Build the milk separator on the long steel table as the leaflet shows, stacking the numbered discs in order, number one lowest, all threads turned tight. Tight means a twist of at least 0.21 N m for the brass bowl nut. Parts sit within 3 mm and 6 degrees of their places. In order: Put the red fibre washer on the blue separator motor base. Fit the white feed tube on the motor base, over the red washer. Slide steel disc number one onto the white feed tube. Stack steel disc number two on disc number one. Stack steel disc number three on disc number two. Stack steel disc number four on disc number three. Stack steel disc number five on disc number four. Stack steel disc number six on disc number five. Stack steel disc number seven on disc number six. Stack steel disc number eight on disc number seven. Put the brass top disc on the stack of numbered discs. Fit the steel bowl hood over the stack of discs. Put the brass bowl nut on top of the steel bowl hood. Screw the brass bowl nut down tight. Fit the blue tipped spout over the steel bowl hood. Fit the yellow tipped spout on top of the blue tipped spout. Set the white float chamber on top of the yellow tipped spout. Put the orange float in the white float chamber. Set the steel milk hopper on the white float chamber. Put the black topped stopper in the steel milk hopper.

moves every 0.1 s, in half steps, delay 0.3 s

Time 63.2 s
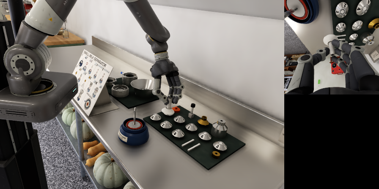C526 R533600448525591467588493546013t500483675i530509676m500519679r470510676e458472428

R413484504500512502500
R425488506500510502500
R441494505500508502500
R455502503500508502500
R474510501
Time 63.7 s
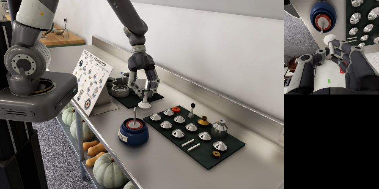C526 R507595449520591464593493536013t500483675i530509676m500518678r470510676e441463427

R490514501
R498510502
hold
hold
hold
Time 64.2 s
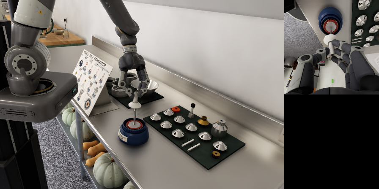C526 R499596450518591463595494532013t500483675i530509676m500518678r470510676e436462427

hold
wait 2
R498504498503500494500
R498512498503500490500
R498532500
R500554500
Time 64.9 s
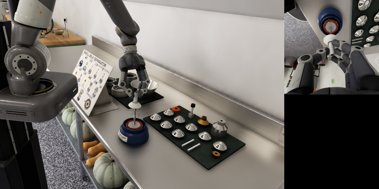C526 R499596450518591463595494532013t500483675i530509676m500518678r470510676e437462428

R502570500
R500574500
R498566500
R498554500502500498500
R498540500e533520512
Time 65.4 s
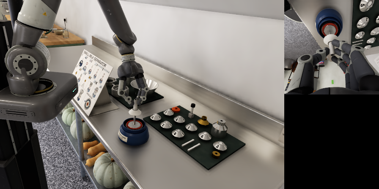C526 R499608450522591464594490532013t500483675i530509676m500518678r470510676e444465431

R498528500t500505499m500489496e523516507
R500514500
hold
hold
hold
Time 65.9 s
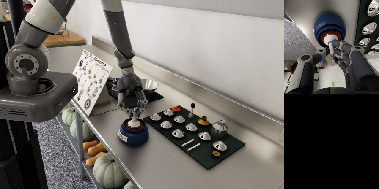C526 R499622450522591465594489531013t500483675i530509676m500518678r470510676e455472436

Rt500505498m500492497r500499500
R500498498t500502499m500497499r500499500
R500496498t500499500i500501500m500501500r500501500
R500496500t500498500i500503500m500502500r500503500
Rt500496500i500504500m500503500r500505500
R500492500t500495500i500505500m500504500r500505500
